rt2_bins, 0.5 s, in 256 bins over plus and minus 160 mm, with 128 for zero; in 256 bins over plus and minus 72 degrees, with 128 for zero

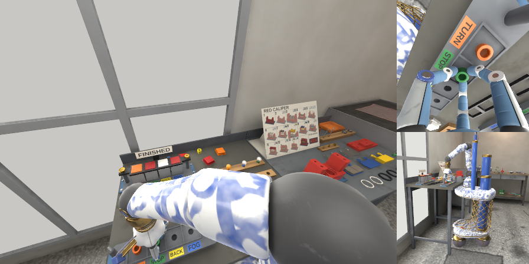R 218 277 900, 0 0 -100, 93 36 0, 23, tips 0 -20 145, 16 9 146, -18 10 146. Base. Head -4 34. Camera 28 145 1465, 83 -5 -56, -6 -100 0

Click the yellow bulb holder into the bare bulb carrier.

0 155 117 165 127 128 127 189 128 122 129 134 131 128 123 131 129 128 128 128 128 128
